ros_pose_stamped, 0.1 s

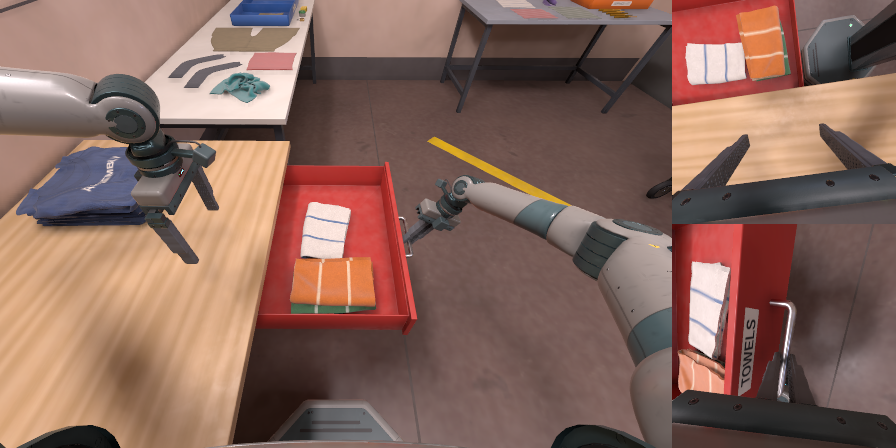R 677 -243 693, 0 46 -89, -1 -89 -46, 14. L 484 277 991, 0 0 -100, -100 1 0, 128. Base. Head 0 50. Camera 133 0 1432, 64 0 -77, 0 -100 0
right_pose: {position: {x: 0.6772, y: -0.2431, z: 0.6933}, orientation: {x: -0.971, y: 0.003, z: 0.002, w: 0.239}}
right_gripper: {position: 0.0136}
left_pose: {position: {x: 0.4840, y: 0.2774, z: 0.9913}, orientation: {x: 0.704, y: -0.710, z: 0.001, w: 0.000}}
left_gripper: {position: 0.1280}
base: {forward: 0.0000, left: 0.0000, turn_left: 0.000}
head: {pan: -0.001, tilt: 0.874}

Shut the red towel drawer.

right_pose: {position: {x: 0.6772, y: -0.2422, z: 0.6941}, orientation: {x: -0.971, y: 0.006, z: -0.001, w: 0.239}}
right_gripper: {position: 0.0088}
left_pose: {position: {x: 0.4839, y: 0.2775, z: 0.9913}, orientation: {x: 0.704, y: -0.710, z: 0.001, w: 0.000}}
